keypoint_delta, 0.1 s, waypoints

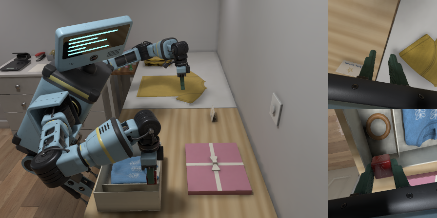R -69 655 691, 0 100 0, 1 0 100, 33. L 77 641 1357, 6 99 -10, 4 10 99, 26. Base. Camera 1581, -2 50 87, 100 4 0

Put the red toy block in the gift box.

R500525500500500504500500495 L498500500503500499503500499 B499500500
